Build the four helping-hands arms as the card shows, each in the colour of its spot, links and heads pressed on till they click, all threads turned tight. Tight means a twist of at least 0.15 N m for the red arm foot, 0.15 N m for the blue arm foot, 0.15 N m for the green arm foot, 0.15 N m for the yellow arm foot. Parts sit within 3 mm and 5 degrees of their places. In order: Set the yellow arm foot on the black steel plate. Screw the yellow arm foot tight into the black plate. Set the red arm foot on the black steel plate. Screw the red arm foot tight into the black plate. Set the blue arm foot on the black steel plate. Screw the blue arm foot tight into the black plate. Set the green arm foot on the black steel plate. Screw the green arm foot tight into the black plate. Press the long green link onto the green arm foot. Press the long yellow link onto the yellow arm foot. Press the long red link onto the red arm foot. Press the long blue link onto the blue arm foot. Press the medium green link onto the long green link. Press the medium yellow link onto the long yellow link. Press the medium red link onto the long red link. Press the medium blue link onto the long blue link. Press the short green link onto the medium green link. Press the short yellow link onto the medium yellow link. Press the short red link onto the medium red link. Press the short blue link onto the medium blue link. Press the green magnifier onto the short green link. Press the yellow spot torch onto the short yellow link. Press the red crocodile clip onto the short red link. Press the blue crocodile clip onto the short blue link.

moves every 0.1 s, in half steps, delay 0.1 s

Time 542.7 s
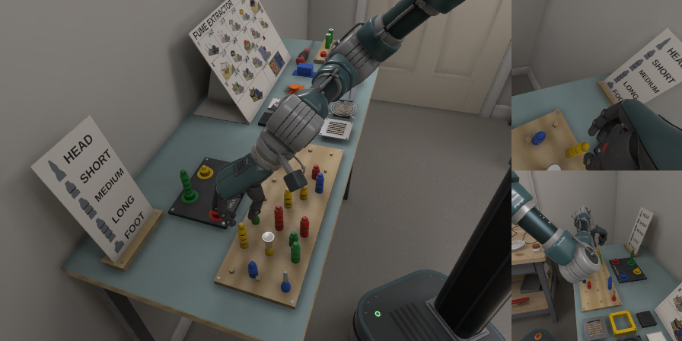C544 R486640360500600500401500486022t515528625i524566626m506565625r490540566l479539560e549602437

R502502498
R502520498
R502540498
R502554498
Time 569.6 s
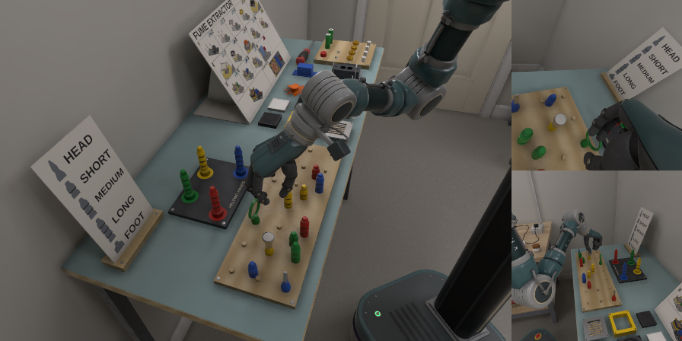C544 R504638366500600501403500474022t515528624i524565625m506566625r490540565l478539559e585620425

R544514405498486500500e491502475
R538510420498488500500e481498488
R524508455e486498496
hold
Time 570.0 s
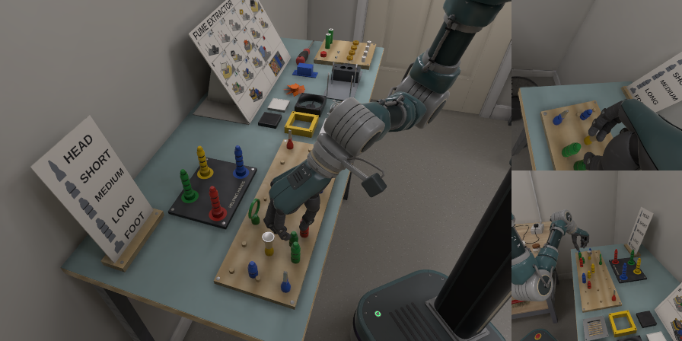C544 R512641350500600500406500467022t515528624i524565625m506566625r490540566l478539559e583620420

hold
R502498500
hold
hold
R502518500
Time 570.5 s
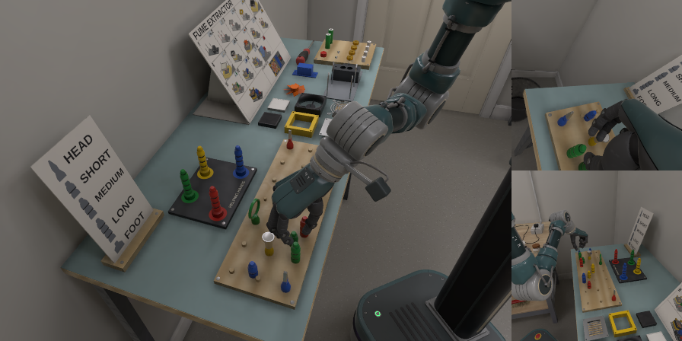C544 R512641350500600500406500467022t515528624i524565625m506566625r490540566l478539559e583620420

R502538500
R502550500
R502548498
R502540498
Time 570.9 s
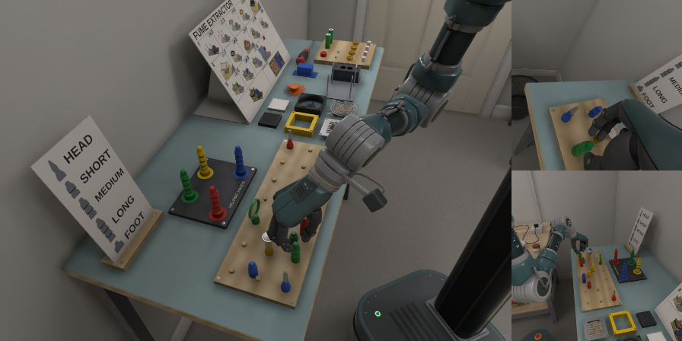C544 R512650350500600500406500467022t515528624i524565625m506566625r490540566l478539559e586620422

R504532499
R504518501
hold
hold
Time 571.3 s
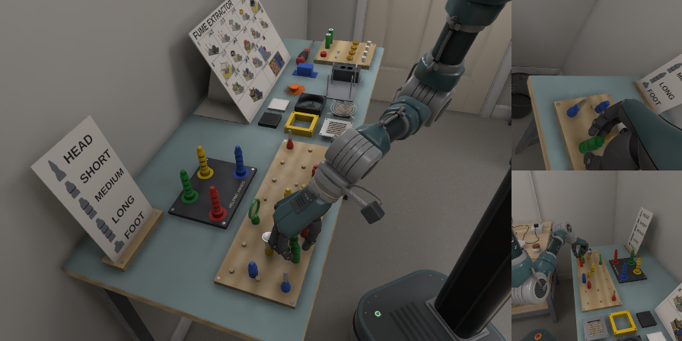C544 R512654350500600500406500467022t515528624i524565625m506566625r490540566l478539559e587621422

Rt500503500i500498500m500497500
Rt500505500i500496500m500495500
Rt500505500i500496500m500495500
Rt500505500i500495500m500495500
Rt501500500i500495500m500498500
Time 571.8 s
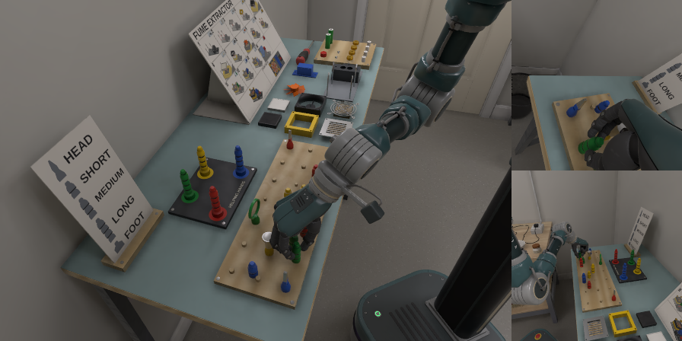C544 R512654350500600500406500467014t515532625i524561625m506561626r490540566l478539559e587621422

Rt501503499i500499500
Rt501511497i499497499m500496498r500500498l501501499
R502500498t501518494i498494497m500493496r500500497l501500497
Rt501514496i499494498m500494497l501501497
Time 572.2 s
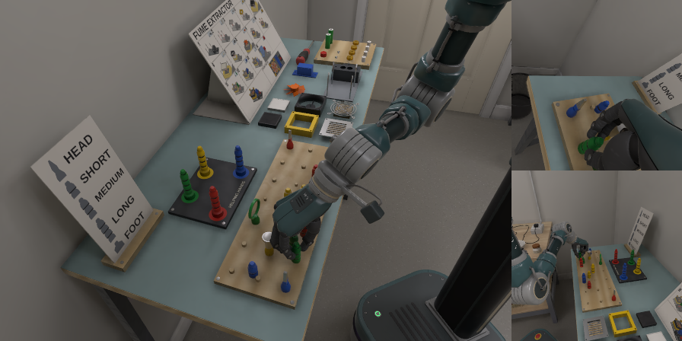C544 R512654350500600500406500467011t515534624i524561626m506560625r490540564l479539558e587621422

Rt501514496i499493498m499493498r500500497
Rm499493498r500500497l501500498
Rm499492497l500500498
Rt501514495i498492497r500500497l500500498
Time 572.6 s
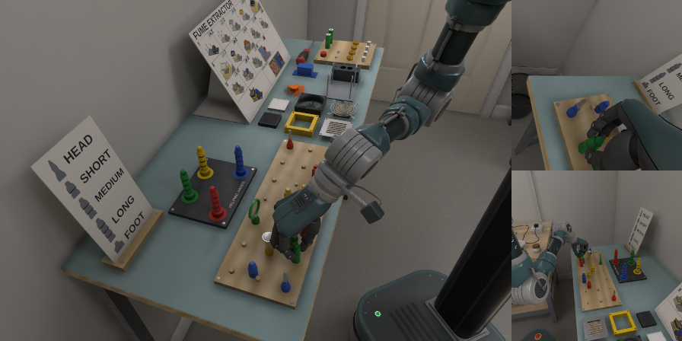C544 R512654350500600500406500467011t515535624i524561626m506560626r490540561l479540555e587621422

R502494498t501515495l500500498
R502468498r500501497l500501498
R500438500l500501498
R487418510m500492496l500501498
